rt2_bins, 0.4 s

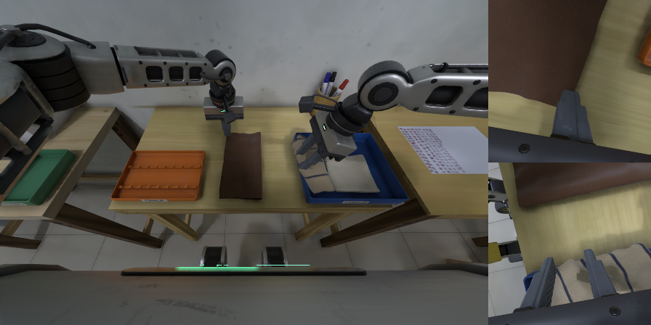R 358 -156 100, 0 31 -95, 100 -1 0, 36. L 506 57 45, 1 0 -100, -3 100 0, 0. Base. Head 0 56. Camera 111 0 446, 56 0 -83, 0 -100 0

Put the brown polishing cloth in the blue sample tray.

0 134 137 126 128 128 128 156 120 132 133 122 131 159 167 128 128 128 128 128
